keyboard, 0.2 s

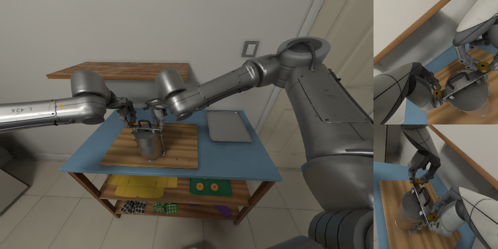R -119 342 437, 0 100 -1, -55 1 84, 18, tips 16 32 134, 26 67 135, 7 65 135, -11 45 63. L -255 341 448, 0 100 0, -3 0 -100, 18, tips 16 -33 134, 26 -67 135, 6 -67 136, -11 -44 65. Base. Head -14 38. Camera 553, 0 62 79, 100 0 0

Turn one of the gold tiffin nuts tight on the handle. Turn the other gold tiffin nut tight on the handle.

R> d1 s1 e17 x15 ring 0 1 -3 L> e18 x15 ring 0 -1 -1
